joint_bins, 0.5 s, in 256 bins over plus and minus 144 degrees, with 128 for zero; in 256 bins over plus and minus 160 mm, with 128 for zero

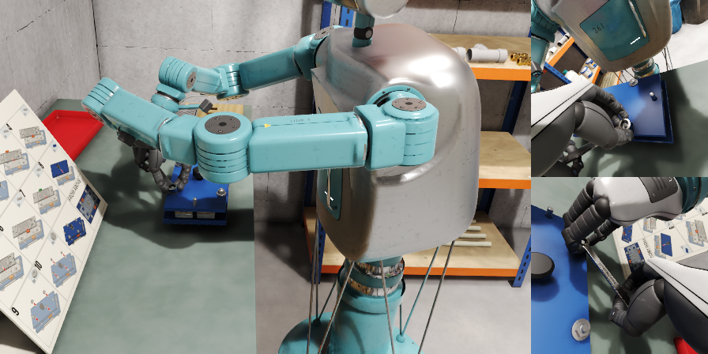R joints 71 32 -56 109 56 -77 19, 537 -72 55, 0 0 -100, 72 69 0, 0, tips 18 40 106, 19 50 107, 7 45 63. L joints 97 4 -83 53 117 -106 -96, 493 29 73, -6 11 -99, 89 45 -1, 16, tips 15 -32 125, 23 -64 125, 6 -62 125. Torso joints 206. Base. Camera 466 1002 635, -15 -86 -49, -99 15 5

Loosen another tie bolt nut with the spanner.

127 128 128 129 126 128 130 0 128 128 128 128 128 128 128 128 128 128 124 127 123 127 125 127 38 128 128 128 129 127 128 128 128 128 128 128 128 128
